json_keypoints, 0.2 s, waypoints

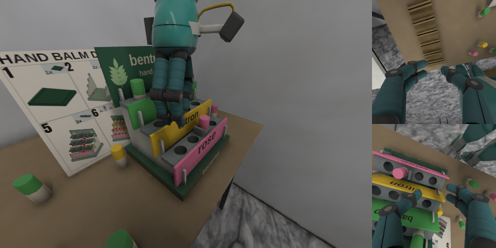R 369 -138 190, -5 1 -100, -69 72 4, 47, tips 0 -33 145, 12 32 147, -12 32 147. L 270 399 341, 0 1 -100, 3 -100 -1, 26, tips 0 22 145, 12 -21 146, -12 -21 147. Base. Head -30 33. Camera 185 -44 293, 72 -42 -55, -50 -87 0
{"right": {"points": [375.1, -140.1, 309.4, 392.4, -162.7, 188.1, 345.9, -114.0, 191.1], "thumb": [0.0, -32.8, 145.4], "index": [11.5, 31.7, 146.5], "middle": [-11.5, 31.8, 146.5]}, "left": {"points": [270.3, 397.8, 461.4, 270.8, 375.9, 341.2, 269.4, 422.0, 341.6], "thumb": [0.0, 22.0, 145.1], "index": [11.5, -21.3, 146.3], "middle": [-11.5, -21.2, 146.6]}, "base": [0.0, 0.0, 0.000], "head": [-0.522, 0.580]}

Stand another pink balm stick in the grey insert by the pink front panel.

{"right": {"points": [354.5, -90.2, 306.4, 379.5, -104.0, 185.0, 317.9, -75.6, 188.1], "thumb": [0.0, -32.9, 145.4], "index": [11.5, 31.8, 146.5], "middle": [-11.5, 31.9, 146.4]}, "left": {"points": [270.0, 398.0, 461.5, 270.6, 376.0, 341.3, 269.2, 422.2, 341.7], "thumb": [0.0, 22.1, 145.1], "index": [11.5, -21.2, 146.3], "middle": [-11.5, -22.0, 146.5]}}
